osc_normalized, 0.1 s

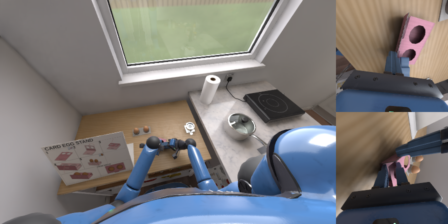R 429 -52 845, 35 75 -56, 23 51 83, 24. L 401 -11 869, 19 -8 -98, 89 -41 21, 0. Base. Camera 103 -16 1665, 61 -13 -78, -22 -98 0

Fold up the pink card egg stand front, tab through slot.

[0.000, 0.000, 0.000, 0.000, 0.000, 0.000, 0.47, 0.015, -0.010, 0.000, 0.000, 0.000, 0.000, 1.00, 0.000, 0.000, 0.000]
